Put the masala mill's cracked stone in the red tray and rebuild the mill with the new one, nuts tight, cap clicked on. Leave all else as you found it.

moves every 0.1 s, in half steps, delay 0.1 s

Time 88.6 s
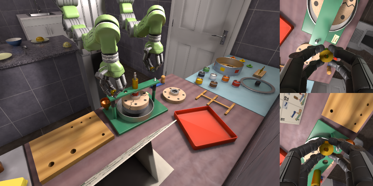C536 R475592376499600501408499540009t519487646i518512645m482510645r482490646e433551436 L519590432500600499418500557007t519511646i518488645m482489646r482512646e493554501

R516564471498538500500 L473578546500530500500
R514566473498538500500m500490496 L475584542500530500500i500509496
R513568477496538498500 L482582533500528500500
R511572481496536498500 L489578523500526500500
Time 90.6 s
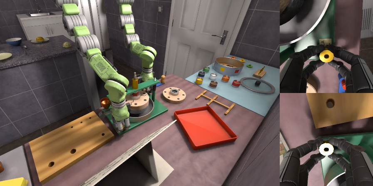C536 R479638368500600500449500586013t519485645i518514645m482510646r482490646e437558430 L513638443499600500449499586006t519511646i518489645m482489646r482512646e487578516

Rt500495499i500502499
Rt500493501i500502499
Rt500492502i500504500
hold
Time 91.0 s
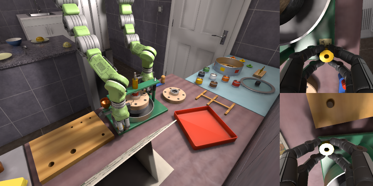C536 R479638368500600500449500586020t518480644i518515644m482510646r482490646e437558430 L513638443499600500449499586006t519511646i518489645m482489646r482512646e487578516

hold
R498498504i500506502
hold
Ri500506501
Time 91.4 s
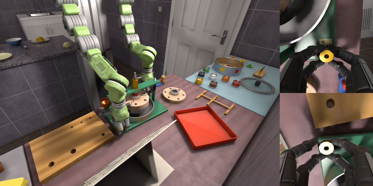C536 R479638368500600500449500586031t518474646i518521645m482507644r482493645e437558431 L513638443499600500449499586006t519511646i518489645m482489646r482512646e487578516

Ri500505501
Ri500505501 Lt500504499i500498499
Ri500505501 Lt500503499m500507498r500492497
Ri500505501 Lt500503499i500498500
